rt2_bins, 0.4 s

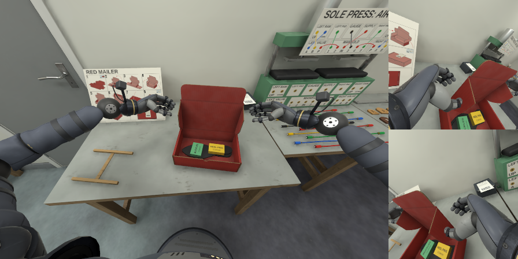R 566 -195 206, 1 91 -42, 100 0 3, 46, tips 15 16 124, 21 78 125, 4 77 125, -12 78 122, -27 80 109. L 572 155 204, 1 -90 -43, -100 0 -3, 47, tips 15 -15 124, 21 -77 125, 4 -78 125, -12 -78 122, -27 -80 110. Base. Head 6 46. Camera 130 8 544, 69 7 -72, 10 -99 0

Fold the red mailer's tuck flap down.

0 130 127 138 116 127 127 133 128 129 128 128 128 128 128 128 128 128 127 128 128 127 128 132 132 135 136 127 128 130 128 128 128 128 128 128 128 128 128 128 128 128 128 128 128 128 128 128 128 128
